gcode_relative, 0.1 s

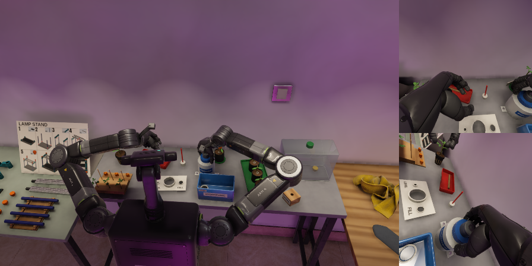R 486 -134 129, 0 0 -100, 73 69 0, 64, tips 15 7 125, 21 86 126, 3 86 126, -12 87 122, -27 89 109. L 447 85 223, 16 -47 -87, -94 -34 0, 33, tips 15 -23 124, 24 -71 125, 6 -70 125, -10 -40 66, -21 -39 59. Base. Camera -471 -245 1089, 76 11 -64, 10 -99 -5

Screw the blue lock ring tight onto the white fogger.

T1 G91 G1 X-0.1 Y0.0 Z0.6 A0.0 B0.0 C-1.1 S49.2
T1 M100 (thumb) 0.0 5.0 0.0
T1 M100 (index) 0.0 -5.4 0.0
T1 M100 (middle) 0.1 -5.1 0.0
T1 M100 (ring) 0.0 -5.5 0.0
T1 M100 (little) -0.1 -5.0 -0.1
T2 G91 G1 X0.0 Y0.0 Z0.0 A0.0 B0.0 C0.0 S32.4
